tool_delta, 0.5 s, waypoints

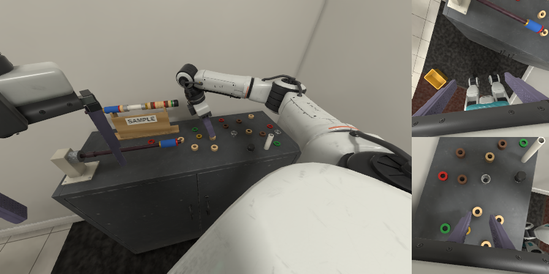R 19 394 507, 30 95 10, 31 0 -95, 48. L -214 206 129, 0 100 0, 72 0 70, 128. Head -44 40. Camera 455, 0 65 76, 100 0 0

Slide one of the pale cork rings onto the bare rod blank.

R513490523501533498500 L500500500500500500500 E500500
